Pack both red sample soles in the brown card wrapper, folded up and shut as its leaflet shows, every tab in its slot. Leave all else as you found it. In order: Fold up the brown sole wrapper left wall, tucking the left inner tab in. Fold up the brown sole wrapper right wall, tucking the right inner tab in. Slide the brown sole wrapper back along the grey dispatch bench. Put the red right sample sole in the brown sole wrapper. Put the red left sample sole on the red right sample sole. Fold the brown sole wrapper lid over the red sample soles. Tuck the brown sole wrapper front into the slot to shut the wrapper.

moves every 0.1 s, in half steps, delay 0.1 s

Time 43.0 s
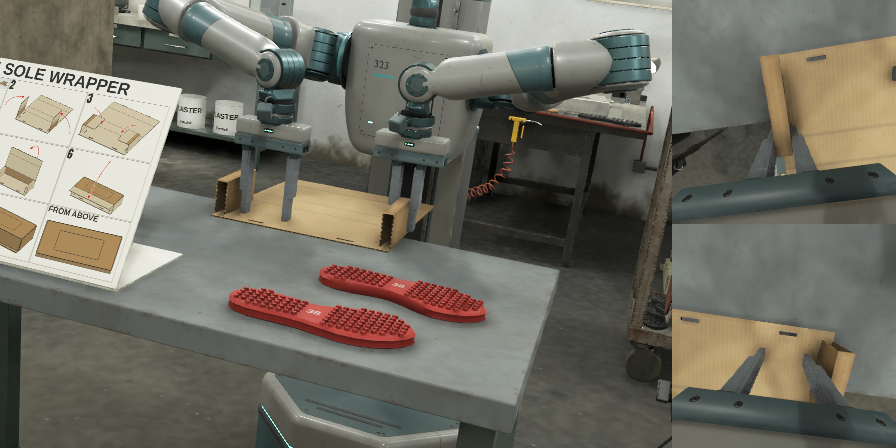C516 R480613649500600500405500532070e422527708 L543612648501600500405501531029e624524637

L500484500
hold
hold
hold
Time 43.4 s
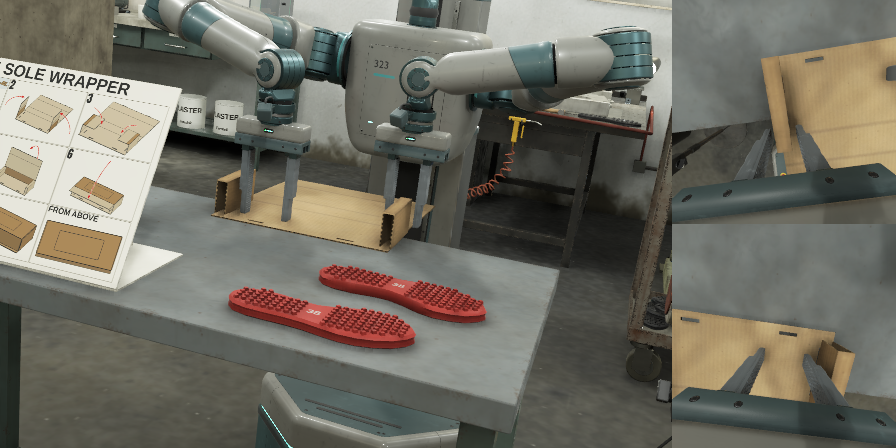C516 R480613649500600500405500532070e422527708 L543610648501600500405500532044e624523637

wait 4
L500502500
hold
hold
hold
R499520503 L500454500
R500514500 L503412497500498500504e510450518
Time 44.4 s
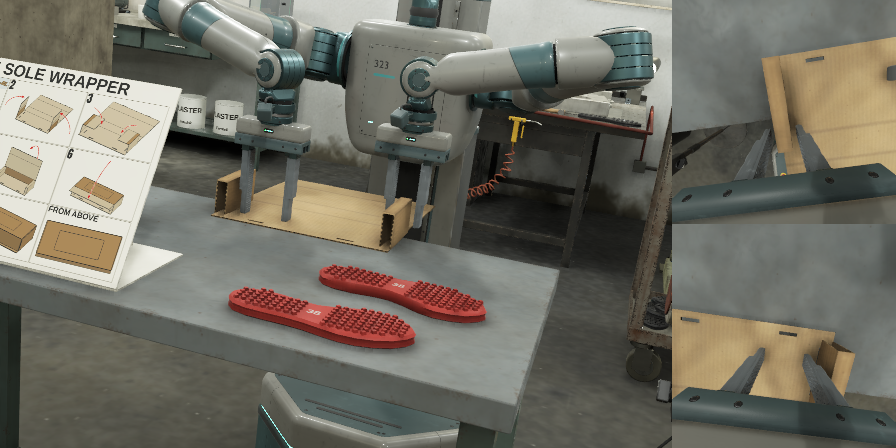C516 R480613649500600500405500532070e422527708 L543610648501600500405500532044e624523637

R500512500 L516386487500484500500e531436526
R499512498 L536398478500466500507
R495512489 L556434468500450500500
R491512473 L569470458500440500506
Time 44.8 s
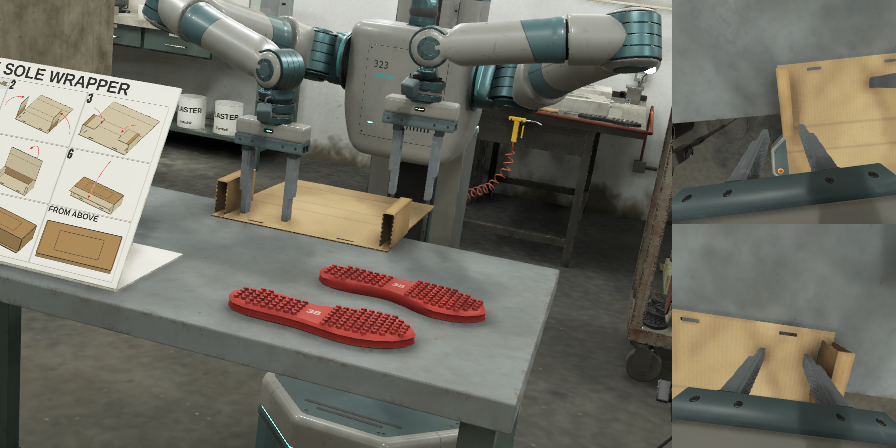C516 R480613649500600500405500532070e422527708 L546594646500600500403500524054e629514641

R485512459 L574496454500434500500
R482512447 L576506453500432500505e568508523
R477512440 L574508454499432498500
R475512435 L575508456499432498506
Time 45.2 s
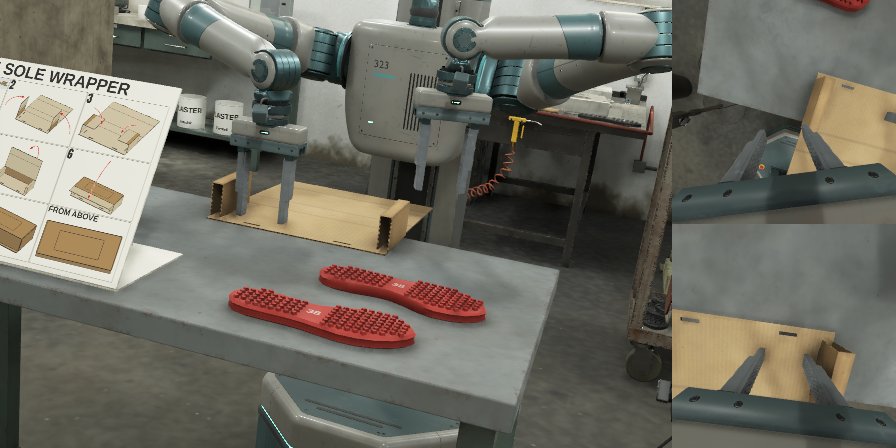C516 R478613643500600501405500532070e424528706 L558590638500600500401500486065e642514645

R475512435 L574508454499432498500
R476512437 L574508454500432500506
R480512448 L576508453500434500500e551514524
R482512458 L574508454499434498506
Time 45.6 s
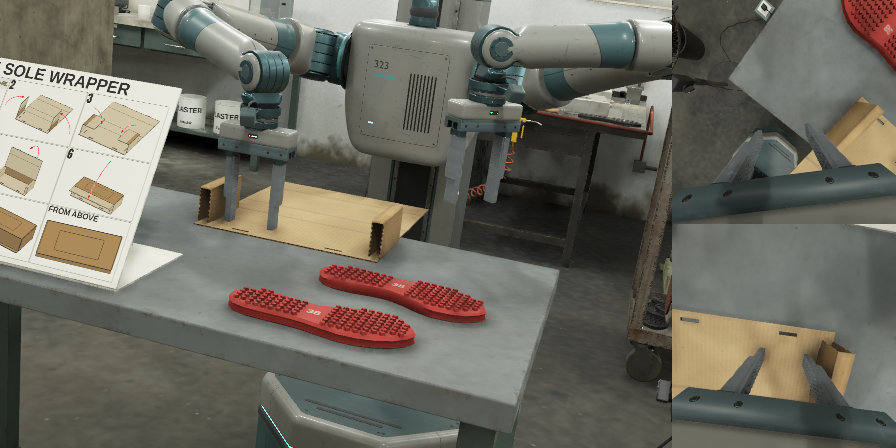C516 R474613632500600501405500532070e428531701 L571592630500600500415500447077e653517649

R489512474 L574508454499434498500
R493512488 L572508455499432498506
L574508454500432500500
L574508454497432499506
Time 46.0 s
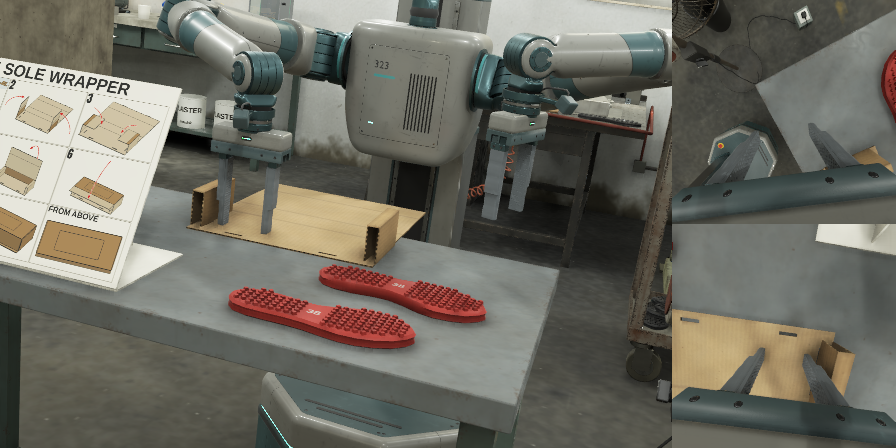C516 R472613626500600501405500532070e431532699 L584593621500600501443500418089e662519653

L574508454497434499500e535512522
L569508458499438498500
L549504471500456500500
L524502485
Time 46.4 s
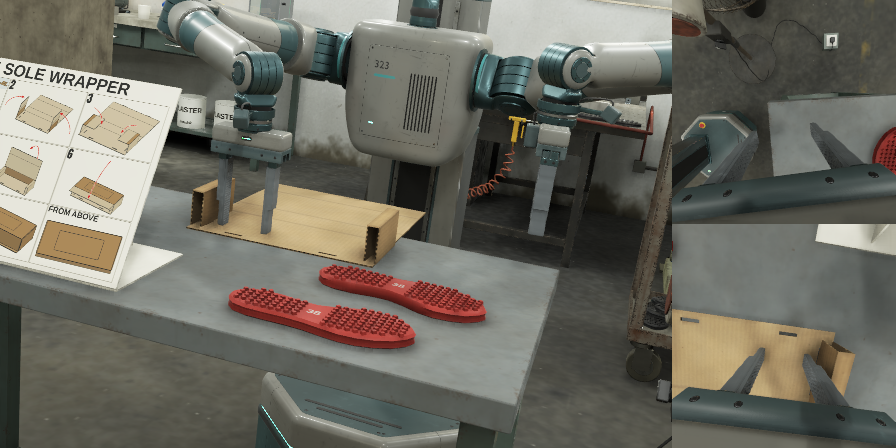C516 R472613626500600501405500532070e431532699 L597595613500600500481500402095e669522658

hold
hold
hold
hold
